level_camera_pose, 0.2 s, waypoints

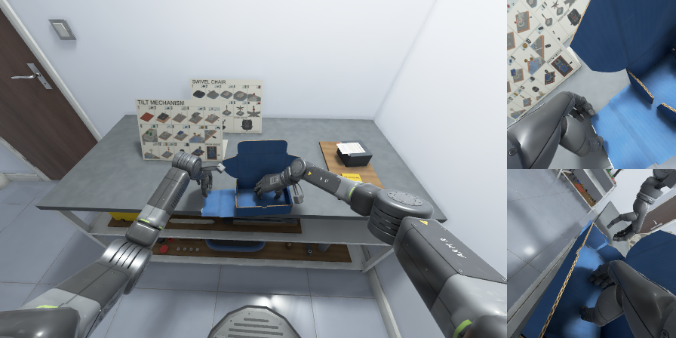R 66 662 482, -1 98 18, -100 -2 6, 50, tips 15 18 124, 21 81 125, 4 85 125, -13 86 122, -27 88 109. L -193 631 493, 0 98 -20, -2 -20 -98, 43, tips 15 -18 124, 21 -75 125, 4 -76 125, -12 -76 122, -27 -78 109. Base. Head 4 45. Camera 1440, 0 71 70, 100 0 0
R517665370499598518400498506050t500500500i500500500m500500500r500500500l500500500 L452658373500598480498480402043t500500500i500500500m500500500r500500500l500500500 B500500500 E500500

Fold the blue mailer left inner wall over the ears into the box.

R518669370499599517400498506063t503488500i500502500l499500500 L452658371499599484496484401043i500499500m500501500
